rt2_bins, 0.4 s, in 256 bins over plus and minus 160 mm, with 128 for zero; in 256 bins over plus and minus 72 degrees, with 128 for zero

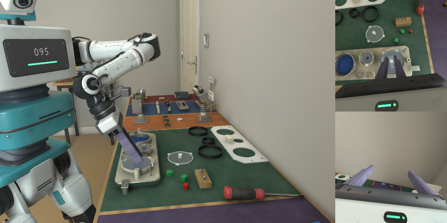R 428 -273 496, 91 41 -7, 42 -90 11, 128. L 414 49 56, 41 24 -88, 51 -86 0, 21. Base. Camera 737 -504 395, -35 89 -29, 93 36 -3

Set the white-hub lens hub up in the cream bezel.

0 128 128 128 128 128 128 0 130 130 139 128 128 128 204 128 128 128
